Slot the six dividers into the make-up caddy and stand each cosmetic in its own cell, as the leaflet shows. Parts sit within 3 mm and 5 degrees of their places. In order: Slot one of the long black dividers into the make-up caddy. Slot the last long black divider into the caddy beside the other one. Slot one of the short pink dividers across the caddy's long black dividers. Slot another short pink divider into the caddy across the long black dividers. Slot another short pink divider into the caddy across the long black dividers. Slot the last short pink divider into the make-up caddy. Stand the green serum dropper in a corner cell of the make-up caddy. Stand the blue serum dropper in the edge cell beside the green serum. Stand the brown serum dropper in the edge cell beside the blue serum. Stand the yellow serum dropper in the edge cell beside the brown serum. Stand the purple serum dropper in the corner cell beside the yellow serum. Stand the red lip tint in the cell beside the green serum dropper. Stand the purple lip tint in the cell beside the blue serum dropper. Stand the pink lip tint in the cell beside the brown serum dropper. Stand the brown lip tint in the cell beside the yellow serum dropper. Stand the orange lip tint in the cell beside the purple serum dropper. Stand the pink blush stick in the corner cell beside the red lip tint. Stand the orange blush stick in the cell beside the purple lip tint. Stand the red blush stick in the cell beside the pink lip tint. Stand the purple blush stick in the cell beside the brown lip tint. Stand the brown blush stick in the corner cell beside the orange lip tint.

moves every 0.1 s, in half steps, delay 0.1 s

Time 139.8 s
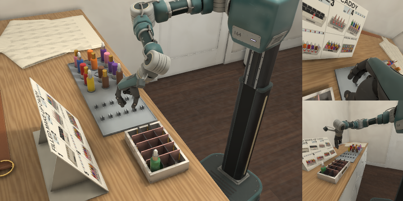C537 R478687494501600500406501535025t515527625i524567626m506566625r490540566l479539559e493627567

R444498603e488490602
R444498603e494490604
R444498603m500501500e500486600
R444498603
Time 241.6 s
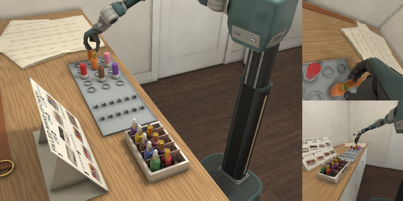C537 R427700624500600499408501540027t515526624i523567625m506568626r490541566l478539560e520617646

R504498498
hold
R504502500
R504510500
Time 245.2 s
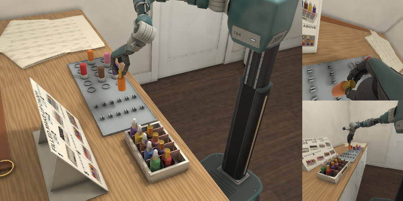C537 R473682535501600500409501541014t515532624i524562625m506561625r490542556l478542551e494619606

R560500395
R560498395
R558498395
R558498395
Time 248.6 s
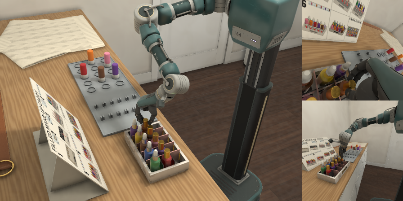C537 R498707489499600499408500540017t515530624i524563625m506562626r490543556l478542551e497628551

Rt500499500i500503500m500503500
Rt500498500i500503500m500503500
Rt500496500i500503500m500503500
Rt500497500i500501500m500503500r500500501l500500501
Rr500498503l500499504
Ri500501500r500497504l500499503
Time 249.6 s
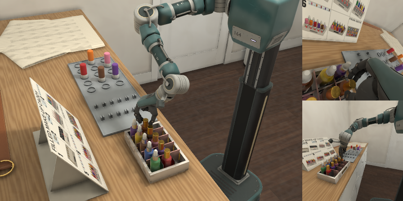C537 R498707489499600499408500540026t515526624i524567625m506567626r490540564l478540557e497628551

Rr500500502
R502494500
R502470502l501500501
R500446510m500501500
R487440540
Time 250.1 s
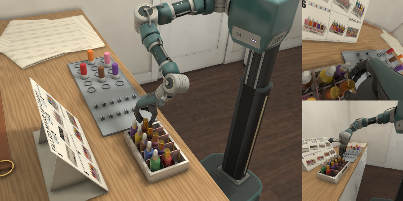C537 R498704489499600499408500540026t515526624i524567625m506567626r490540566l479540559e496625553

R473452574t500499500i500501500l500499501e473462578
R462472599e472466600
R460488605m500501500
R462498605502502500500t500499500
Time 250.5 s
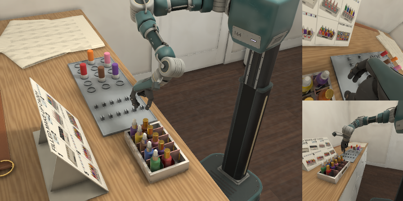C537 R492696505499600498408500540027t515526624i524568625m506568626r490540566l479539560e491619571

R462498603i500501500
R462498603e500484612
R462500605t500499500
R462500607500502500500
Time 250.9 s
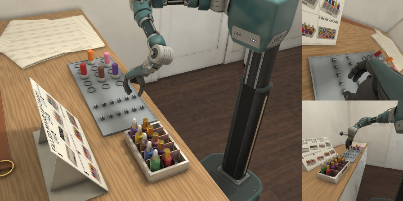C537 R484695526499600499409499540029t515525624i524569625m506569626r490540566l479539560e491617593

R460498607t500499500i500501500m500501499
R460498607e534492613
R462500605502502500500t500498500m500502500
R462500605
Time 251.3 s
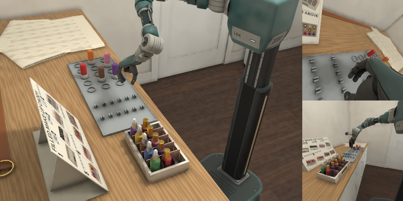C537 R476695548499600499409500541030t515524624i524570625m506570625r490540566l479539560e498615617

R462500605i500501500
R462498605500500500500
R462498605i500501500m500501500
R462498605500502498500
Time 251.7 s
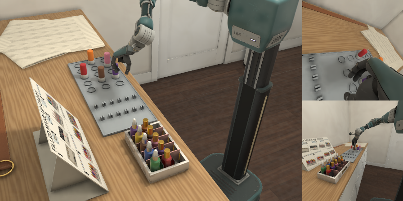C537 R468696569500600499409500542033t514523624i524571625m506571625r490540566l479539560e510616636

R462498605t501499500i500501500m500501500
R462498605m500501500
R462498607t500498500i500501500m500501500
R462500607t500499500e561506545
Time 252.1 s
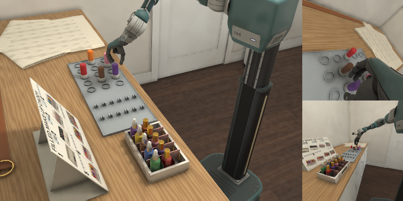C537 R459695590501600499409501542035t515522624i524572625m506572625r490540566l479539560e523617649

R462500605500502500500t500499500i500501500m500501500e553512537
R462498603
R464500605t500499500
R464508603
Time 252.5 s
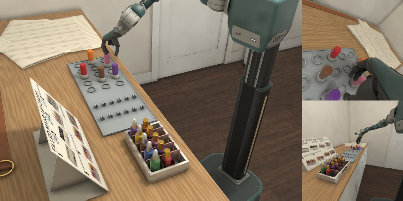C537 R451695612501600499410501543037t515521624i524573625m506573625r490540566l479539560e533619655

R466522597
R475536574
R483544548502502500500
R494532520
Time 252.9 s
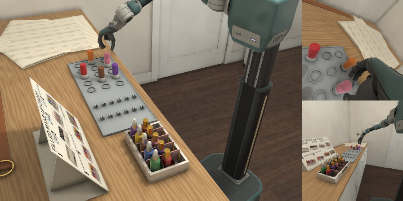C537 R445701630501600499410501543037t515521624i524573625m506573625r490540566l479539560e534618656

hold
R504500498500500502500
R504498498
hold
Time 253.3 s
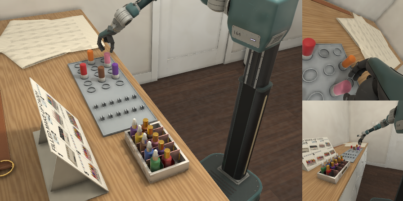C537 R444704632501600499410501544037t515521624i524573625m506573625r490540566l479539560e533618655

R502510498
R500530498
R500536498t500505500i500495500m500495500
R502526500
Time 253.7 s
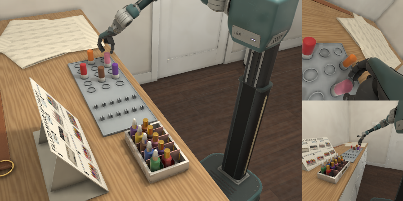C537 R444708632501600499410501544037t515521624i524573625m506573625r490540566l479539560e531618654

Rt500505500m500495500
R504500500t500504500i500495500m500495500
Rt500499500m500497500
Rt500503499i499499500m500498499
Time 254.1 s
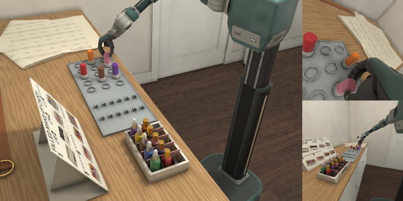C537 R444710632501600499410501544028t515524625i524567626m506568626r490540566l479539560e530618653

Rt501509498i499498499m500497498r500500498l500501498
R502494498t501516497i499496499m500495498r500500497l501500497
R504474498t501515497m500494498l501500497
R506448494t501514496i499493498m500493497r500500497l501501497e526508514
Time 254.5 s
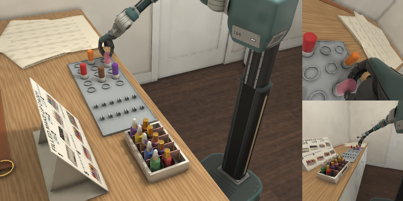C537 R444710632501600499410501544026t515526624i524568626m506567625r490540564l479539558e531618654

R514424480i499492498m499492498r500500497l501500497
R523412458l500500498
R533420433t501514497r500500497l500500498
R541436413
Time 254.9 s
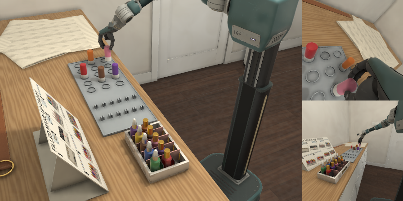C537 R447695626500600499410501544026t515526624i524567625m506567626r491540561l479539555e537619657

R548458401m500493497r499501497l500501498
R550472395
R550484393
R550490393r500501498l500501499
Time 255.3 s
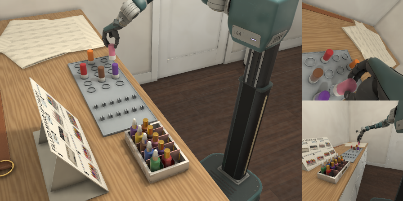C537 R456687606500600499410500544026t515526624i524567625m506567625r490541558l479541552e532618655

R552496393
R554498391
R554500391t500514496r500502499l500501499
R552500393
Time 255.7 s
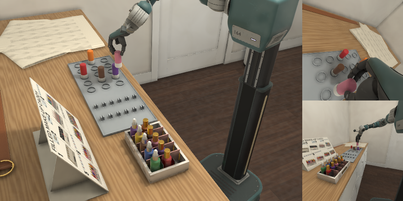C537 R466686585500600499410501544026t515526624i524567625m506567625r490542556l478541551e520616646

R552498393
R552498393
R554498393
R554498393
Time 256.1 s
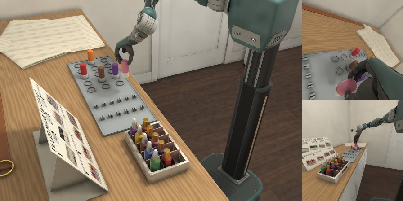C537 R476686563501600499410501544026t515526624i524567625m506567625r490543556l478542551e505616629

R554498393
R554498393
R554500395
R554500395
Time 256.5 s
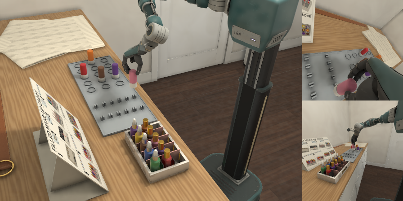C537 R486686542501600500410501544025t515526624i524567625m506567625r490543556l478542551e494618606

R554498393e472470368
R554498393e482464364
R552496393e496482370
R554500395e506506380
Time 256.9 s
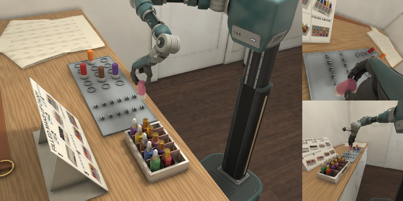C537 R496686520501600500410501544025t515526624i524567625m506567625r490543556l478542551e491615579

R552498395
R552498395
R556498395498498500500
R556498395
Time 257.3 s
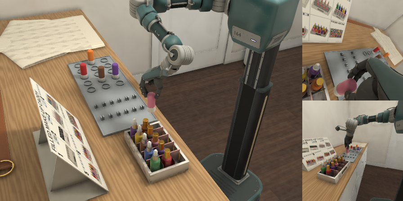C537 R506686499502600500410501544025t515526624i524567625m506567625r490543556l478542551e495618556

R554498395
R552500395
R552500395
R554500395e572454393
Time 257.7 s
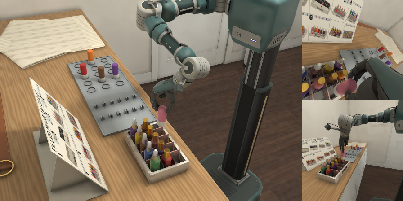C537 R516686477502600500410502543025t515526624i524567625m506567625r490543556l478542551e504621535

R554508397
R550516401e577524417
R541540427e561586447
R525550454e547586469
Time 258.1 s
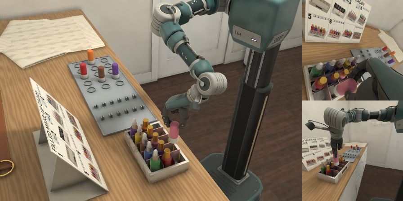C537 R526689456502600500410502543025t514526624i524567625m506567625r490543556l478542551e519623518

R510536482e524554488
hold
hold
hold
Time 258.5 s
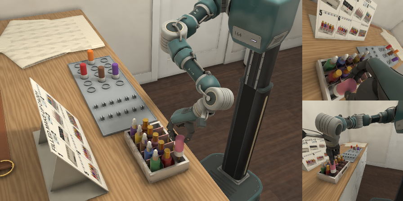C537 R528695452502600500410502543025t514526624i524567625m506567625r490543556l478542551e522630517

hold
hold
hold
R502500502
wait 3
R500502502500502502500
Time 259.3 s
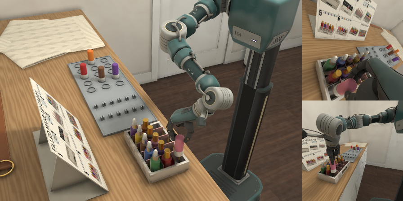C537 R528695452502600499410502543025t514526624i524567625m506567625r490543556l478542551e522630517

R500506502
R500512502
R502518502e504520502
R502528502e506534506
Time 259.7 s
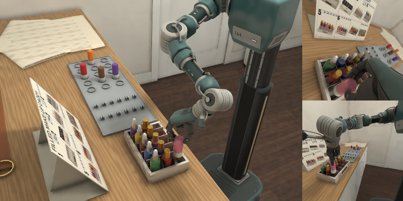C537 R527697452501600499410501544025t514526624i524567625m506567625r490543556l478542551e522632517

R500538502
R500544502
R502546502e514534500
R502540502e512536504
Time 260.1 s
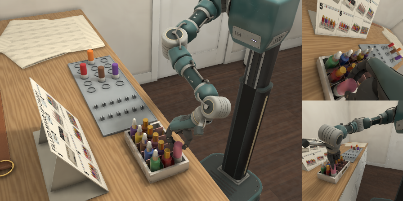C537 R527706452501600499410501544025t514526624i524567625m506567625r490543556l478542551e524638518

R502530502e510530504
R502518500e508518502
R502512502
hold
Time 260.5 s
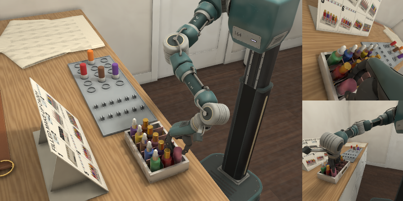C537 R527711452501600499410501544025t514526624i524567625m506567625r490543556l478542551e526643518

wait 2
Rt501511498i499494499m500495499
Rt500504500i500498500m500498500
Rt500499500i500501500m500501500
R502502500t500499500i500502500m500501500
Rt500499500i500502500m500502500
Rt500498500i500503500m500503500
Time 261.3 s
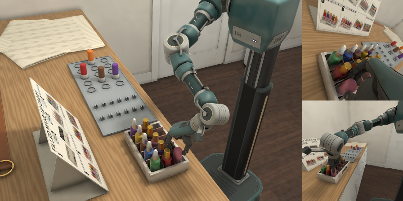C537 R527711452501600499410501544029t514524624i524568626m506568626r490543556l478542551e526643518

Rt500496500i500504500m500505500
Rm500503500
Rt500498500m500502500r500498504l500498503
Rt501500500i500501500l500499503
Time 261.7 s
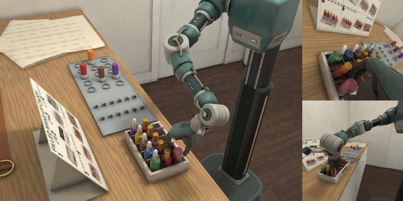C537 R527711452501600499410501544037t514520624i524572626m506572626r490543556l478542551e526643518

Rr500498507l500499503
Rl501498504
hold
Rr500500502l501499503
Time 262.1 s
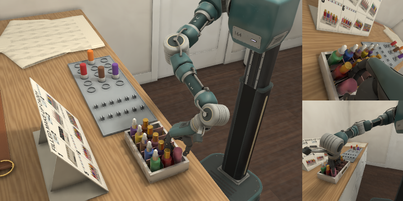C537 R527711452501600499410501544037t515521624i524573626m506573626r490541563l478540556e526643518

Rr500500502
Rr500500502l500500502
R502484502
R502456502l500500502
R492436518
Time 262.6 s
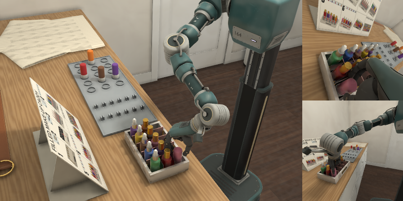C537 R527709452501600499410501544037t515521624i524573626m506573626r490541565l478539559e525642518

R473434546e443466535
R457452575e423456557
R447474591e419452571
R442492601e425456577
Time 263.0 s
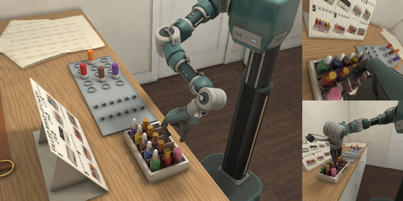C537 R521698462500600499410501544037t515521624i524573626m506573626r490541566l478539560e511633529

R442500601e431456585
R442500601e439456587
R444500601e447466591
R444500601e454478595
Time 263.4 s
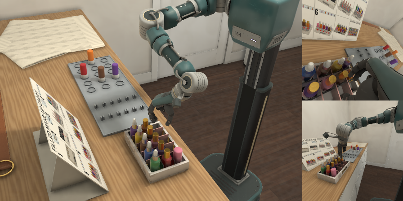C537 R509698483501600498410501544037t515521624i524573626m506573626r490541566l478539560e499625547

R444500601e460486603
R442498599e468486604
R444500601e474484610
R444500599e482486610
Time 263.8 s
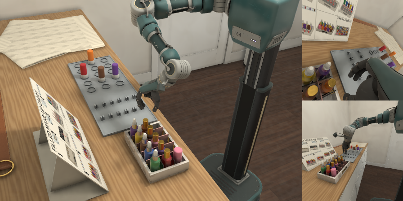C537 R498698504501600499410501544037t515521624i524573626m506573626r490541566l478539560e492622568

R444500601e490486610
R444498599e496482614
R444498601e506486612
R444498599e514496614
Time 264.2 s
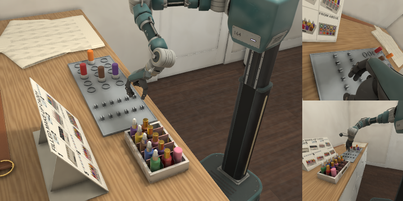C537 R486698524501600498410501544037t515521624i524573626m506573626r490541566l478539560e491619591

R444500601
R444502601m501501500
R442496601
R444498601
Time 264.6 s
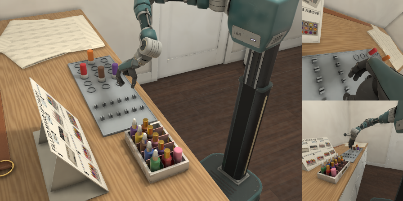C537 R474698545501600499410501544037t515521624i524573626m506573626r490541566l478539560e497618614

R444498601502500500500
R444498601
R444498599
R446500599
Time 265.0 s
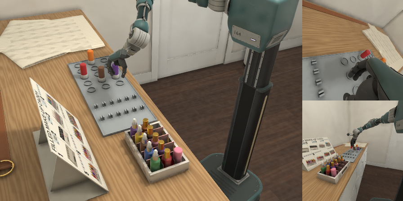C537 R462698565501600499410501544037t515521624i524573626m507574626r490541566l478539560e506618631

R446500601
R444498601
R444498601
R444498601
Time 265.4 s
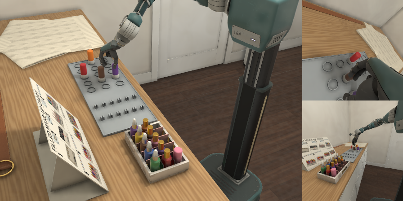C537 R450698586501600499410501544037t515521624i524573626m507574626r490541566l478539560e515617641

R446498601
R446496599
R446498599
R444498601
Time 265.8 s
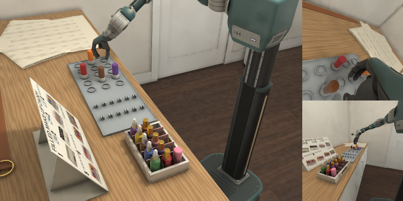C537 R439698606501600499410501544037t515521624i524573626m507574626r490541566l478539560e520616646

R444496599500500500500
R446500599
R446504599
R455516585
